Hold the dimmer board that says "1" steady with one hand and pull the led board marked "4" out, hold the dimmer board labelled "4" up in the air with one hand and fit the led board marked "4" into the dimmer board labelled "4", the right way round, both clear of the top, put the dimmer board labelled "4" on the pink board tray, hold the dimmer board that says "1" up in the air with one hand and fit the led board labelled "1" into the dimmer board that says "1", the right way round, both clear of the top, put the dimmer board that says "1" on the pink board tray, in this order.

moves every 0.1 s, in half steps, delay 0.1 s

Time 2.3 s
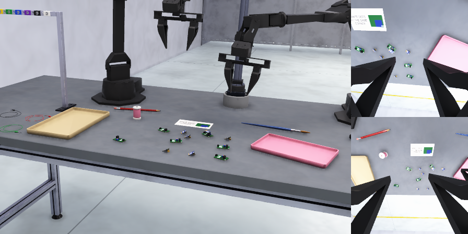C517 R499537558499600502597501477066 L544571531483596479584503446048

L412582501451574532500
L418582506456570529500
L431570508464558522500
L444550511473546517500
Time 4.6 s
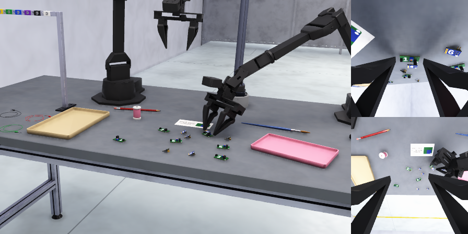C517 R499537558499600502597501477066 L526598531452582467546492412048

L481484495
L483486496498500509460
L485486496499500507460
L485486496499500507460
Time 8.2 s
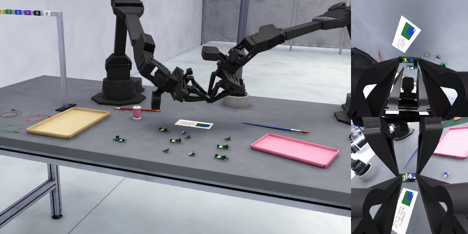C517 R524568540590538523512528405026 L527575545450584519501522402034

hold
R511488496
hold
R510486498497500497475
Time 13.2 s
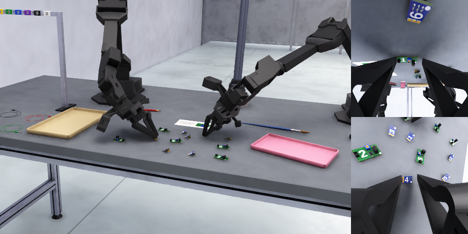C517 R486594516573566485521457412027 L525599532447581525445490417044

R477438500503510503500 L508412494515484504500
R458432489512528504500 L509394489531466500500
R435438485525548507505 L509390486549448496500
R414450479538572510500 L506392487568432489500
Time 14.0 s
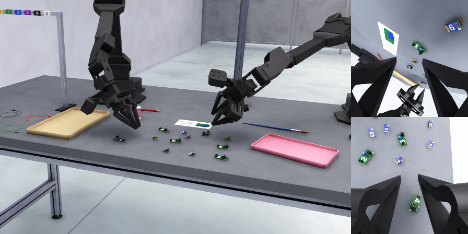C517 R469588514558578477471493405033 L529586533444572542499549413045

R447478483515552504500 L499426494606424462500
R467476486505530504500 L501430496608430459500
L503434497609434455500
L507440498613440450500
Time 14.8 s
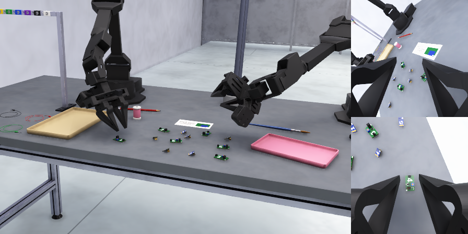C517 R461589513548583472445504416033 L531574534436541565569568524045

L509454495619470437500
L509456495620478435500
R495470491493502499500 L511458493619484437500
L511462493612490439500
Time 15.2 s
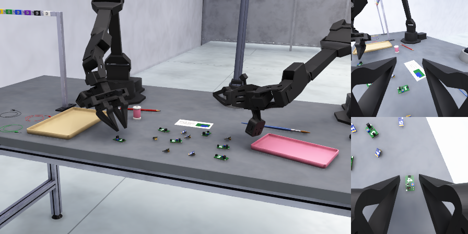C517 R461589513548583472445504416033 L533569534434516574574498567045

L511462493601496446500
L509468492580498459500
L508472494558500473500
L506478492534500487500
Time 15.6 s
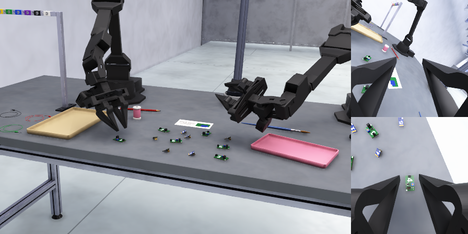C517 R461589513548583472445504417033 L534566534434498575564447555045

hold
hold
hold
hold
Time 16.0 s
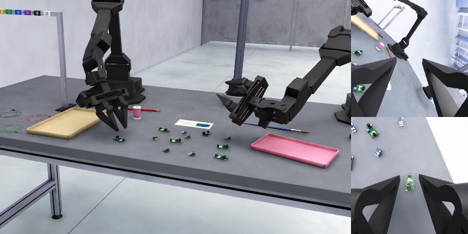C517 R461589513548583472445504417033 L535565534434492575561435546045

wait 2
R501490493496500499500
R505508494498500499500
R506524492500500500500
R508536494502500501500
R512534492
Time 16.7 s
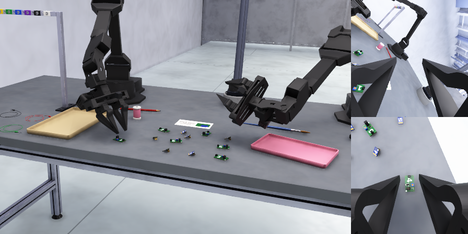C517 R461593512548584473445505417033 L535565534434492575561435546045

R512526492
R512518492
R509510492
hold
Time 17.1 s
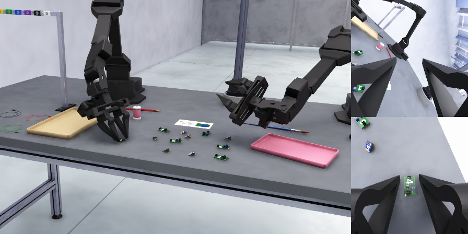C517 R462598512547584474445505417033 L535565534434492575561435546045

hold
R507498495497500500467
hold
hold
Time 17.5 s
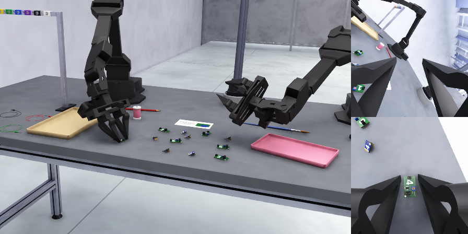C517 R463598512548584474445505417020 L535565534434492575561435546045

hold
hold
hold
R505468491494498501500 L511482483486496499491
R507442485490496500500 L523482472467494496500
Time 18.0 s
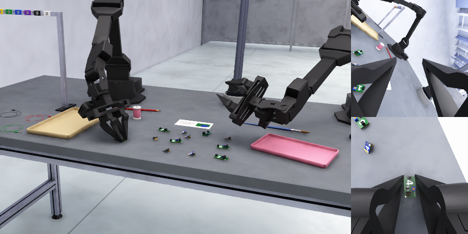C517 R463598512548584473445505417019 L535565534434492575560435546040

R519424487486486501500 L540494450442490489500
R534410487476472504500 L554492430420488487500
R563408492462446508500 L555496426422490485500
R592416500451422509500 L547496435432492489500
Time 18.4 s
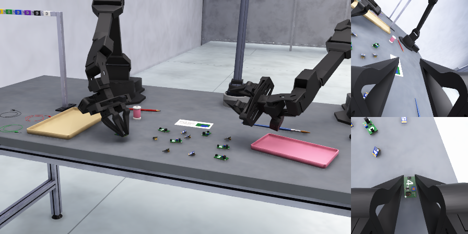C517 R466592512550583474455499411019 L542571526432523570551447568036

R617432508440400510500 L530486457454496493500
R634448513434386511500 L515476479
R642452515427380508500
R645452515422378507500
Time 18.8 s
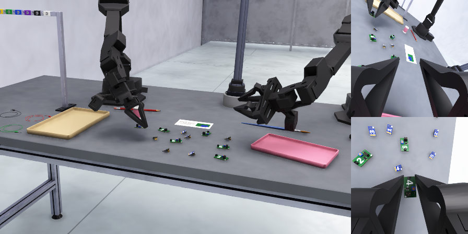C517 R484586515558579481514467407019 L546574522433538563548457577036

R644456516421378502500
R641456520418380500500
R640454521413382496500
R639454523411386492500
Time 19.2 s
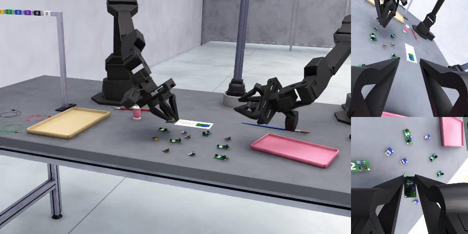C517 R505582520567574491565436458019 L546574522433539563548457577036

R640452521409388488500
R640452518409390485500
R633450518409398482500
R620452518416408480500
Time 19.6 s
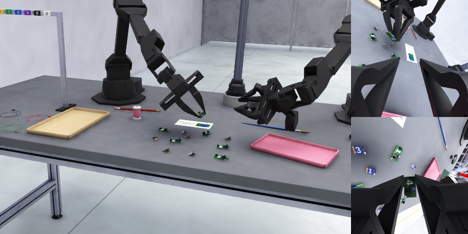C517 R525578524574567500563431535019 L546574522433539563548457577036

R597456514431428483500
R571462508450450485500
R544468503468472489500
hold
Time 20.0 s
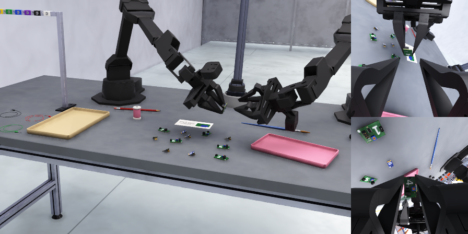C517 R537575526577563506540444572019 L546574522433539563547457577036

hold
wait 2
R509476495495498496500
hold
hold
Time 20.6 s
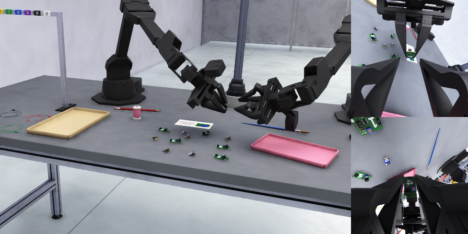C517 R538574527578562507538445574019 L546574522433539563547457577036

R507478495
hold
L497462497
L492470504495500509500
L483478512498502509500
L475484521500504510500
L468488530500506510500
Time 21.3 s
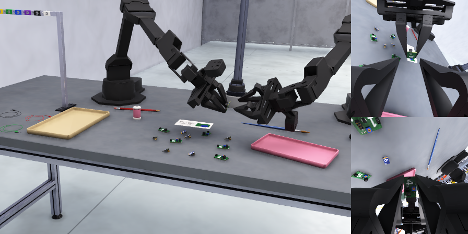C517 R538574527578562507538445574019 L545574522432538563548458577036

L464492532498506512500
L463490529
L470486522
L476482514
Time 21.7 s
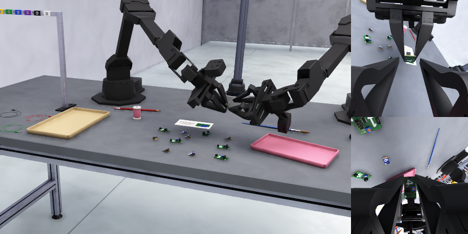C517 R538574527578562507537445574019 L541576527433536565551458575036

hold
hold
hold
L490478500498502506464
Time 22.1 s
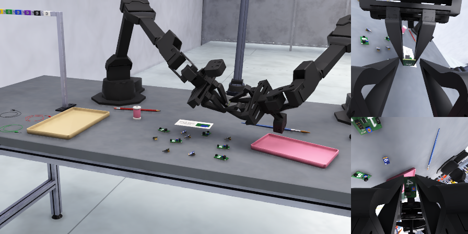C517 R538574527578562507537445574019 L540576528433536565551458575036

hold
hold
hold
hold
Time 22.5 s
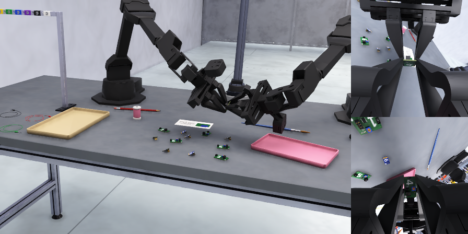C517 R538574527578562507537445574019 L540576528433536565551458575019

hold
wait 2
R507480495495500496512
hold
hold
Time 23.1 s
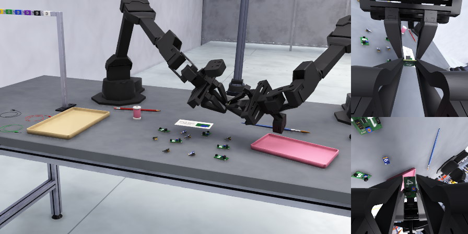C517 R538574527578562507537445574031 L540576528433536565551458575019

hold
R501472496
R493456497493500497500
R478444495494500498500
R462436493496502499500
R440436485499506507500 L492472504494498508500
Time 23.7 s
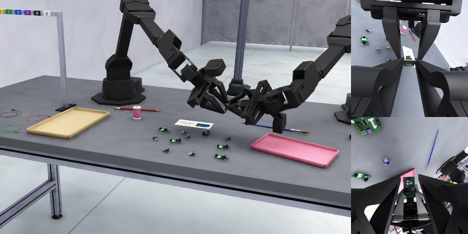C517 R537573527578563508537444574031 L540576528433536565551458575019

R418446477506510518500 L491462505484496513500
R395476474517516537494 L489456507473490517500
R373512469527522556500 L492446506460486521500
R354536464533530573500 L493446505455484523500
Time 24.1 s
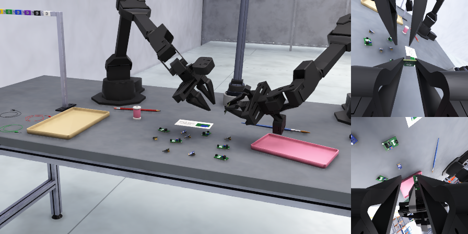C517 R523573525566574511552444564025 L539576528429539559550468581019

R343552462536538586500 L497454503458486520500
R340558465532544591500 L499460502467490515500
R348548469525546587500 L499460502478494511500
R371534472516542575500
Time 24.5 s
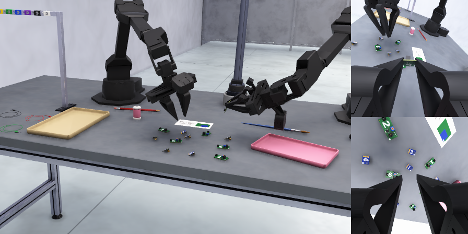C517 R499584521528594518586466538025 L540576528424545547546486588019

R401518476509534559500 L496460502
R435504481502522538500
R466492485498512522500
hold
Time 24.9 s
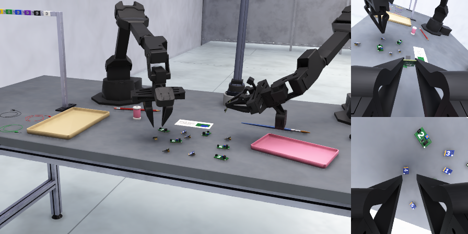C517 R486588519505597522597490523025 L540576528424545546545487588019

hold
R499484489
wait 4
R502492494497500497500
R503502497
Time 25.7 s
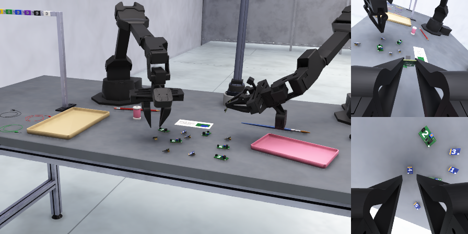C517 R485589518504598522597491522025 L540576528424545546545487588019

R504516498500498497500
R503528503
R505532504
R506528502
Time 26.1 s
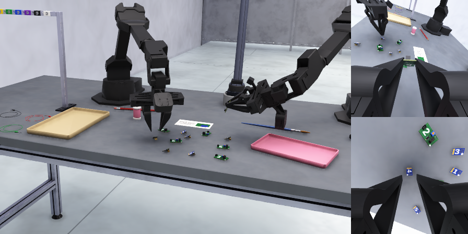C517 R486592519504597522597491523025 L540576528424545546545487588019

R507518501
R508510499
hold
hold
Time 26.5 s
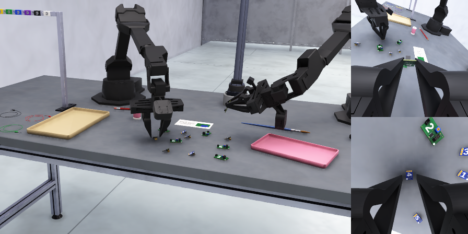C517 R486597519504597523597491522025 L540576528424545546545487588019

hold
R508492499498498499475
hold
R508490499
